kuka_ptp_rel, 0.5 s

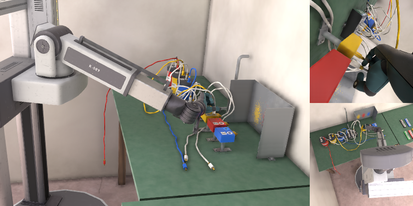R joints 6 68 130 92 -71 162, 732 139 931, 87 48 -10, -49 87 0, 4, tips 16 31 103, 18 66 105, 6 35 83, -8 30 72, -18 32 67. Torso joints 693. Base. Camera 610 -1323 1518, -10 92 -38, 99 13 5

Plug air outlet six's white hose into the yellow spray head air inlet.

PTP_REL {A1 -0.04, A2 -0.17, A3 0.0, A4 0.07, A5 0.03, A6 -0.18}
GRIP(0.0)
SET_thumb({thumb_x 0.9, thumb_y 5.3, thumb_z -0.2})
SET_index({index_x 0.7, index_y -6.1, index_z -1.3})
SET_middle({middle_x 0.3, middle_y 0.1, middle_z 0.9})
SET_ring({ring_x -0.8, ring_y 1.0, ring_z 5.7})
SET_little({little_x -0.2, little_y -0.2, little_z -0.2})
